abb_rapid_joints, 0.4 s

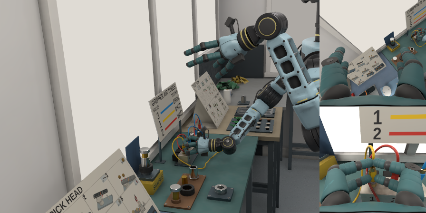R joints 42 7 -91 48 -60 -56 -138, 638 -49 91, 100 7 -4, 7 -100 0, 0, tips 19 -6 109, 19 7 109, -19 10 108, -19 -10 108. L joints -7 63 68 122 -87 92 -117, 394 439 559, 85 -21 -48, -43 -80 -41, 112, tips 19 66 131, 19 -66 131, -19 -66 131, -19 66 131. Torso joints 804. Base. Camera 147 1458 737, 35 -90 -27, -94 -34 -7
T_ROB_R: MoveAbsJ [41.8,7.5,-90.6,48.5,-60.4,-55.8,-138.4], vmax, fine, tool0;
T_ROB_R: g_MoveTo 0.0;
T_ROB_R: Set_thumb [18.6,-5.9,108.7];
T_ROB_R: Set_index [18.6,7.3,109.0];
T_ROB_R: Set_middle [-18.6,10.0,108.0];
T_ROB_R: Set_ring [-18.6,-10.0,108.0];
T_ROB_L: MoveAbsJ [-6.7,63.3,68.1,121.9,-87.0,92.4,-117.2], vmax, fine, tool0;
T_ROB_L: g_MoveTo 111.7;
T_ROB_L: Set_thumb [18.6,66.1,131.0];
T_ROB_L: Set_index [18.6,-66.1,131.0];
T_ROB_L: Set_middle [-18.6,-66.1,131.0];
T_ROB_L: Set_ring [-18.6,66.2,131.0];
Set_torso [804.0];
Set_base [0.0,0.0,0.0];

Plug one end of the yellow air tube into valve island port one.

T_ROB_R: MoveAbsJ [41.2,8.9,-90.5,51.4,-60.2,-56.8,-139.7], vmax, fine, tool0;
T_ROB_R: g_MoveTo 25.0;
T_ROB_R: Set_thumb [18.6,-20.6,109.1];
T_ROB_R: Set_index [18.6,20.4,108.9];
T_ROB_R: Set_middle [-18.6,21.7,109.1];
T_ROB_R: Set_ring [-18.6,-23.0,109.2];
T_ROB_L: MoveAbsJ [-6.7,63.2,68.0,122.0,-87.0,92.3,-117.2], vmax, fine, tool0;
Set_base [-0.1,-0.1,0.0];
